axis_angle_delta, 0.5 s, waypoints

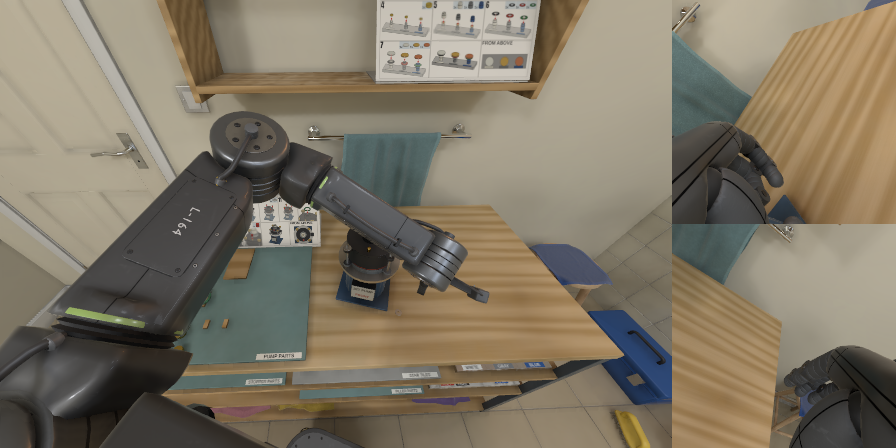R 418 -385 383, 0 0 -100, 100 0 0, 81, tips 13 -10 103, 18 89 104, 3 90 105, -11 90 102, -24 88 86. L 466 -74 181, 0 1 -100, -99 16 0, 15, tips 14 -20 90, 14 -59 91, 5 -36 62, -8 -34 56, -18 -33 50. Base. Head 18 42. Camera 132 23 613, 71 23 -67, 31 -95 0

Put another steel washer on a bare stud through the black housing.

right position: 0.0 0.0 0.0; rotation: -0.15 -0.95 0.27 0.1
left position: 1.0 1.9 -15.1; rotation: -0.29 -0.01 0.96 1.1; gripper: 1.5; thumb: 0.0 0.0 0.0; index: 0.0 0.0 0.0; middle: 0.0 0.0 0.0; ring: 0.0 0.0 0.0; little: 0.0 0.0 0.0
base: 0.0 0.0 0.0
